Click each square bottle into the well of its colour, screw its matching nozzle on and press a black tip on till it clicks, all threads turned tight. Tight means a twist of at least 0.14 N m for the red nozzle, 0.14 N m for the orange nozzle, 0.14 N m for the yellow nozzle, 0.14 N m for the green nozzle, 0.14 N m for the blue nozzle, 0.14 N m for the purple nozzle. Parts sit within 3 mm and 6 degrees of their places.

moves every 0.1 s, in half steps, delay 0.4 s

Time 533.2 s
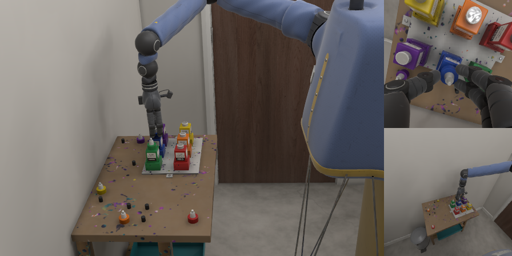C527 R447707648500600500505500400024t500476676i515523678m485522677e510589729

R504504499502598499500
R504504499500596500500e500502500
R503504497500590500500e498460488
R503504497500574500500e495442478
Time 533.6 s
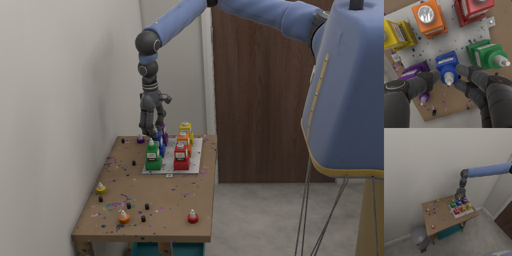C527 R447707648500600499438499421024t500476676i515523678m485522677e510593731

R504504499502542499500
Re499490496
hold
hold
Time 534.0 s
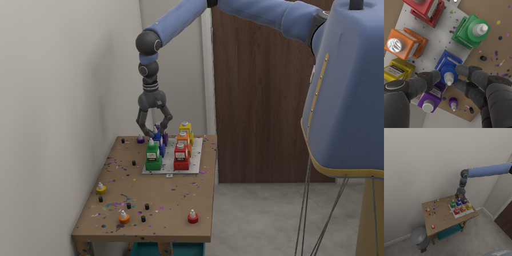C527 R448707648500600499405500469024t500475676i515522677m485522677e510590730

R504500499t500507498i500494498m500495499
R504498499499498498500t500501500i500499500m500499500
R504496499500488500500t500499500i500501500m500501500
R504494499500476500500t500498500i500502500m500502500
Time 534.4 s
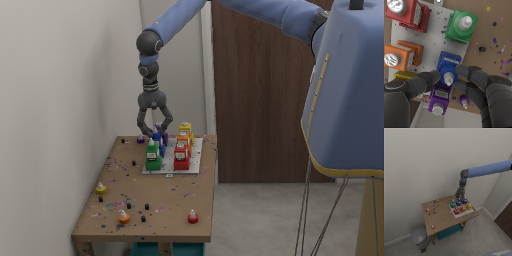C527 R448707648500600500401500487024t500475676i515522677m485522677e510584728

R504494499500462500500t500498500i500502500m500502500
R501496497500450500500e498490494
R501496497500428500500m500501500
R499496498500410500500e497482490
